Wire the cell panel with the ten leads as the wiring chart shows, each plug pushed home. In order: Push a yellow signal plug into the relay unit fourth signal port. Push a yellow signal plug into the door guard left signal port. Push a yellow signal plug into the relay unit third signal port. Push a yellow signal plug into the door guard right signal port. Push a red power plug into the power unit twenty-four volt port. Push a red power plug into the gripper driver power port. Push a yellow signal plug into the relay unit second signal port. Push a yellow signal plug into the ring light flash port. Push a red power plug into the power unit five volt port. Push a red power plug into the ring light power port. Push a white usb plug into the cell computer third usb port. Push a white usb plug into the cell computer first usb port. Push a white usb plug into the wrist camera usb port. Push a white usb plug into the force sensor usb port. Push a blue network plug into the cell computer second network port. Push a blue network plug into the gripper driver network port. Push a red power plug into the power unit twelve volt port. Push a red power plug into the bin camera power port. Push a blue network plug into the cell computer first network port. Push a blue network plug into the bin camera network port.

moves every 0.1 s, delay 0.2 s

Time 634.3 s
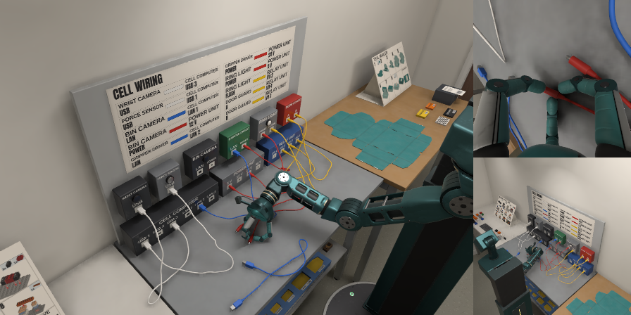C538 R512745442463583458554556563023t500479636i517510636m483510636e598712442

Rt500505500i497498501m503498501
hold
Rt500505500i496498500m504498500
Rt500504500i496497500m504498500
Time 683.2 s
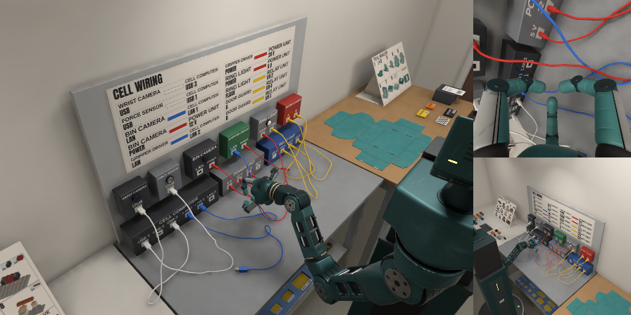C538 R513719469451575544548565442023t500480636i517510637m483510637e572728386

B484500499
hold
hold
hold
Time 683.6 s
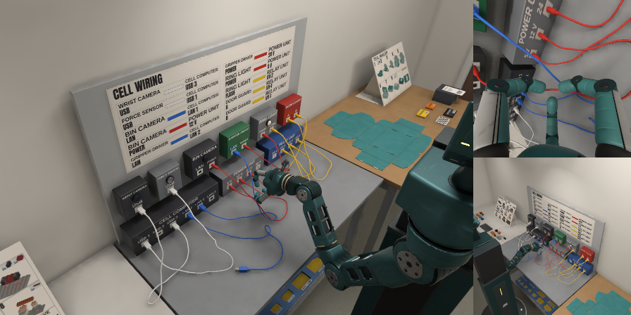C538 R522719478450575543548565441023t500480636i517510637m483510637e582728396

hold
hold
hold
hold
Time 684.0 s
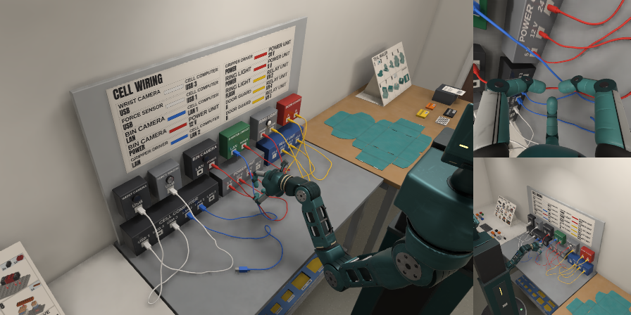C538 R521719478451575544548565441023t500480636i517510637m483510637e582728396

R502498493501499499500
R505496486501497498500
R508494474500494498500
R510493464499491499500
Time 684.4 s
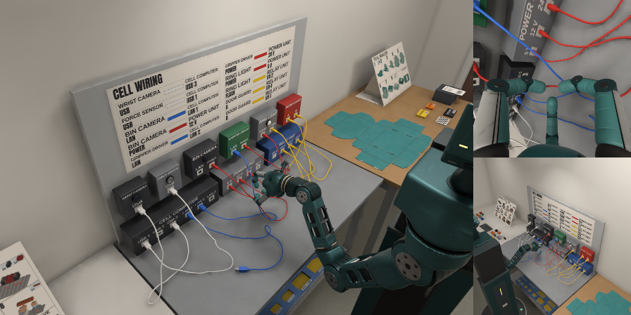C538 R521719476451575544549565443023t500480636i517510637m483510637e582728396

R510492455499487499500
R509493448499483497500
R506495444500480497500
R503496444500478498500
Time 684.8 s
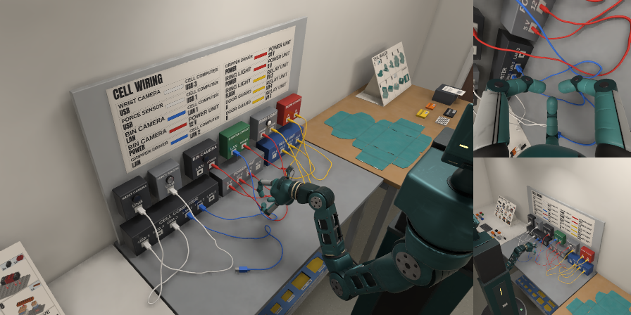C538 R526716459446577536559564451023t500480636i517510637m483510637e586732391

R500498443500477498500
R497501444501477499500
R494506445501478500500
R490513448501479500500
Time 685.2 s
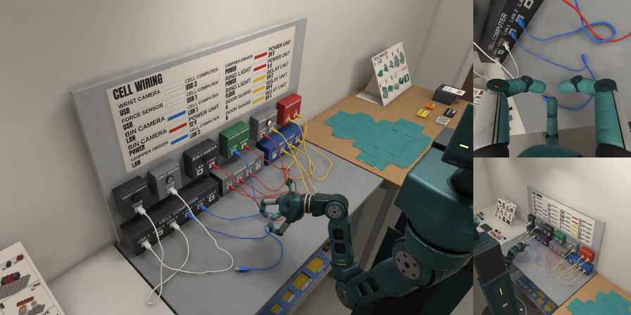C538 R527714434440578519573563473023t500480636i517510637m483510637e590734385

R483526459501481501500
R478537472500485502500
R478539484500490501500
R482534492500494501500
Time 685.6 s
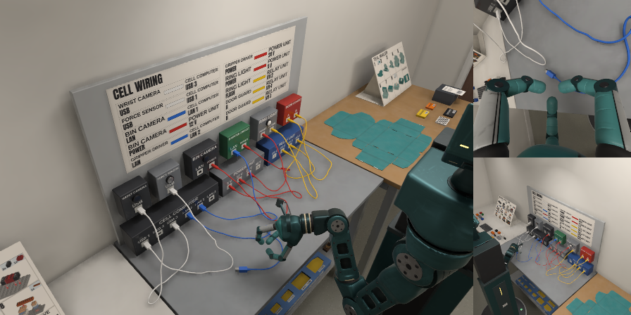C538 R522723413436577503577564497023t500480636i517510637m483510637e593738375

R488525497
R493515499
R497507500
hold
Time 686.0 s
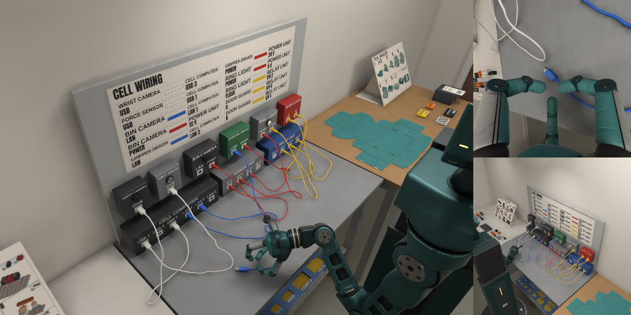C538 R515736410436577498577564503023t500480636i517510637m483510637e597739367

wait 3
R500499500
hold
R500499501
hold
R500500500
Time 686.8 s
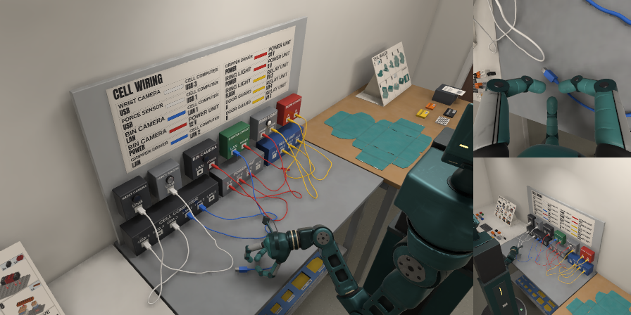C538 R514737410436576498576564503023t500480636i517510637m483510637e597739366

hold
R497502500
R493505500
R490508500500501500500
R489511500
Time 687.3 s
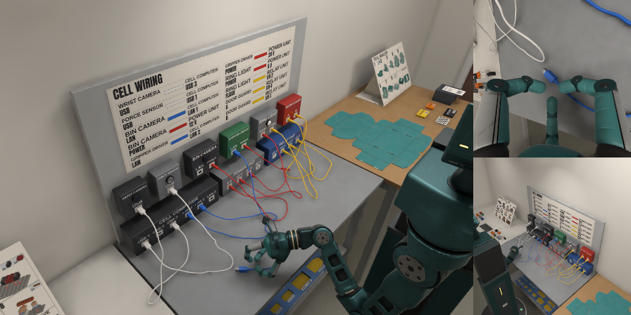C538 R514737410436577498576564503023t500480636i517510637m483510637e597739366

R490513500
R493513500
R497512500
R499509500
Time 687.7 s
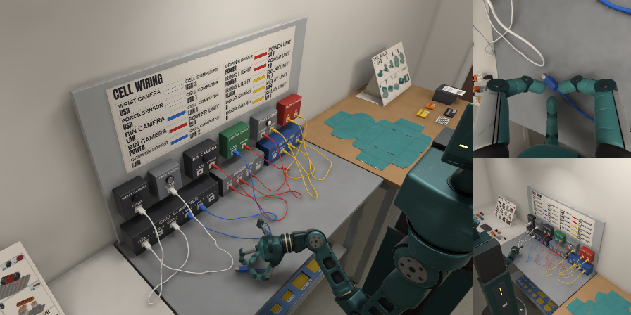C538 R509742410436577498577564502023t500480636i517510637m483510637e597739366

R500505500
R500506500
Rt500505500i496497500m504498500
hold
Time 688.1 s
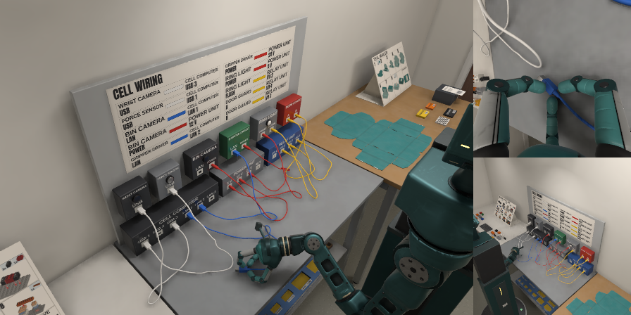C538 R509744410435576499576565502023t500480636i517510637m483510636e597739365

Rt500505500m504498500
Rt500504500i496498500m504498500
Rt500504500i496498500
Rt500504500i496498500m503498501
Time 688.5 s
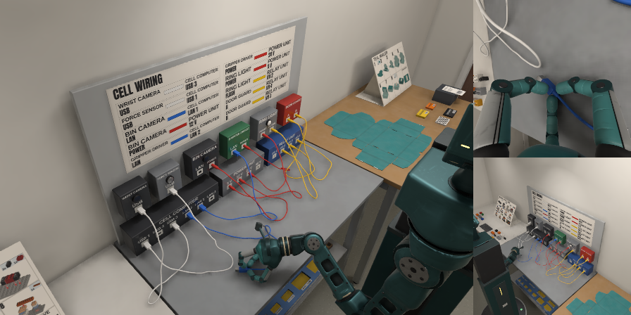C538 R509745410436577499577564502014t500485636i513508636m487508636e597739365

Rt500499500i496498500m499500500
Rt500502498i497498498m502499498
Rt500503497i496497496m504497496
Rt500504498m504498498
hold
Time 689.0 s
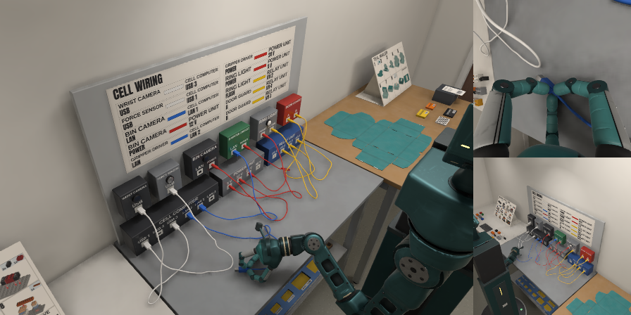C538 R509745410435576499576565502009t500486636i510506637m488507636e597739365

hold
Rt500502500
R499504500i496498497m505497497
R499502500t500503499i495497496
R499497500
R499492500t500504499i493496496m507496496
R500486500t500504498i493496494m507496495
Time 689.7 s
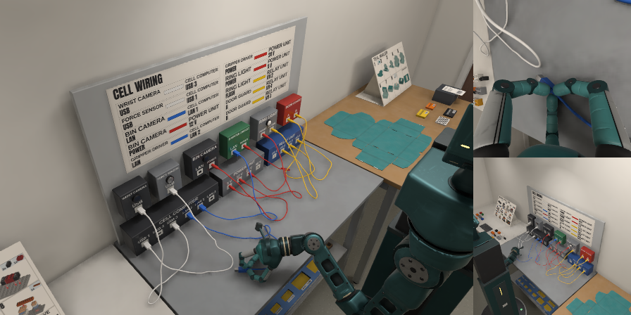C538 R509745410436576498576564502008t500487635i510506636m488507636e597739365

R500483500i492496494m508495495
R500482500t500504498i491495494m509495495
R500486500t500504498i491495494m509495494
R500493500i490494493m510494493
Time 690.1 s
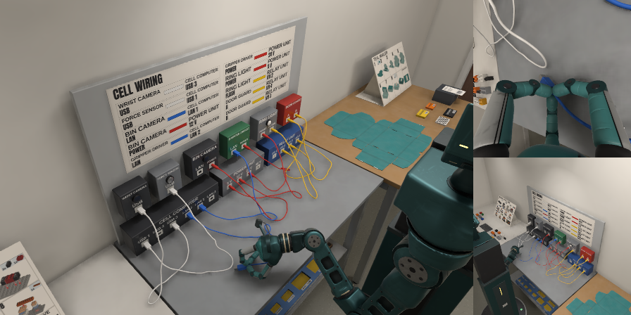C538 R509739410436576499576564502003t500491634i508505635m490506635e595739367

Rm509495494
Rt500504498i489494492m511494492
Ri488493490m512493491
Rt500505497
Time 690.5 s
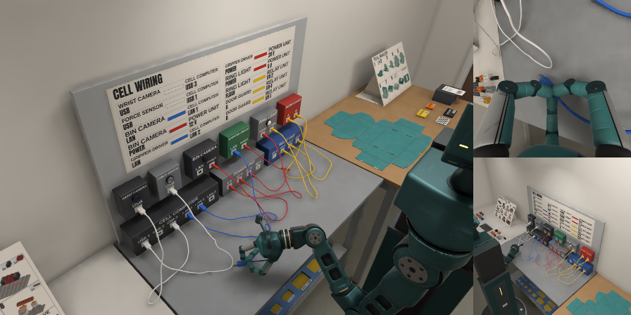C538 R509736410436577499577564502002t500493633i508505636m490506636e594739368

hold
R500501500
hold
hold
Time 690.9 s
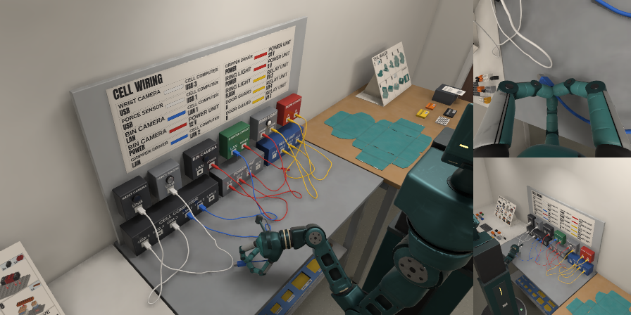C538 R509736410436577499577564502001t500493633i508505636m491505636e594739368

hold
R500492502500504500500
R499483505500510501500
R498472508501519501500
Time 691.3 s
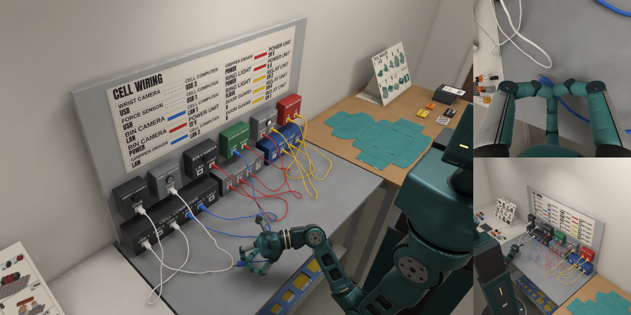C538 R509736410436577499577564501001t500493633i508505636m491505636e594739368

R498464510502527501500
R498463509509529500500
R497467509517526497500t500506496i486492489m513492489
R497468509519524493500t500507496i485491488m515491488
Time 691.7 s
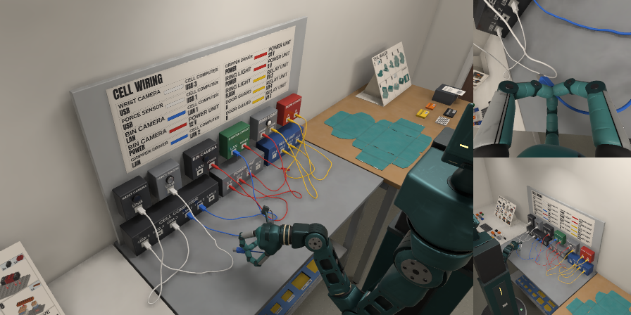C538 R508723415438575521573566480001t500493633i508505636m491505636e592739368

R497467510518524491500t500508494i483490485m516491486
R498471508513519493500m517490485
R500480506505512497500t500509494i482490484
R501489504501506500500t500507496i485491488m514492488
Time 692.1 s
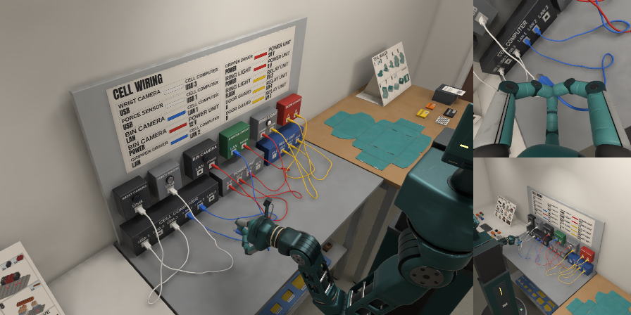C538 R507709419459569559570566472001t500494634i508505637m491505637e579736368

Rt500505497i487492490m513493490
hold
R500500500t500506496i486492489
hold
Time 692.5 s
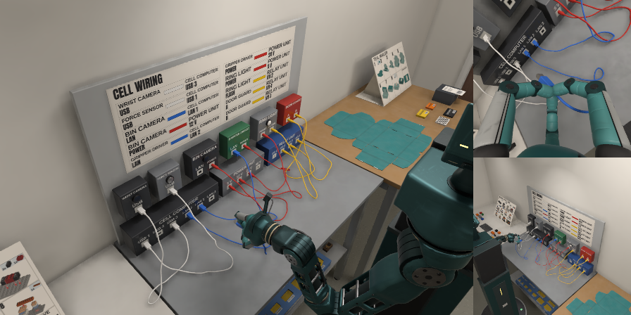C538 R507704421464568564568566468001t500494634i508505637m491505637e572733368

B494500500
B480500501
B466500502
B460500503
B464500503
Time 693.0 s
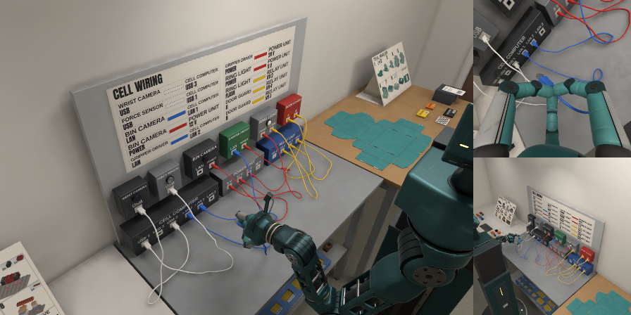C538 R509705422464568564569565468001t500494634i508505637m491505637e574733370

B477500502
hold
hold
hold
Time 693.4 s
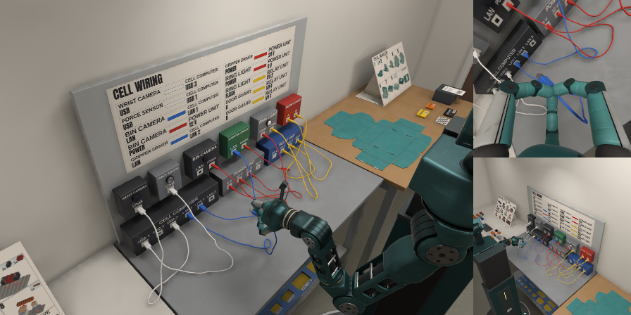C538 R520704434463568563568566468001t500494634i508505637m491505637e584733380

hold
hold
hold
hold
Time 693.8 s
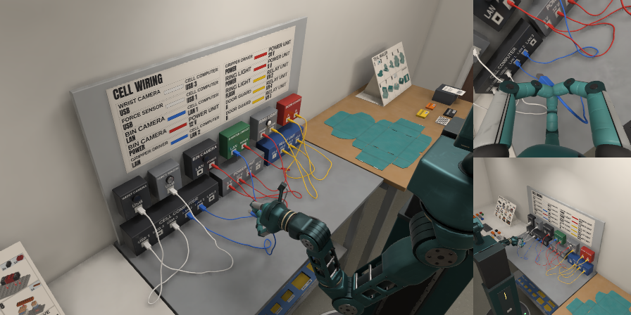C538 R519705432464568563569566469001t500494634i508505637m491505637e584733380

hold
R500504500e500505500
R501512501e500513500
R500520500e501519500
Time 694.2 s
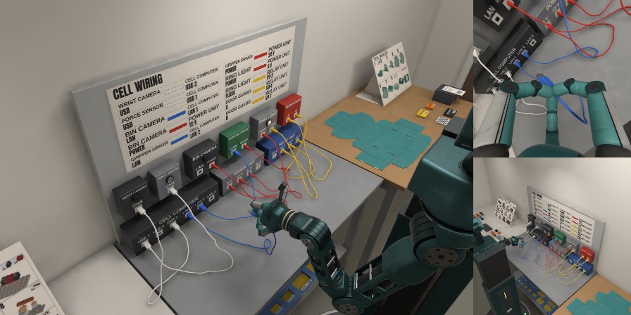C538 R519705432464568563569566469001t500494634i508505637m491505637e584733380

R500523499e502522499
R500522499e501522499
R500517500e497519501
R500509500e497511501
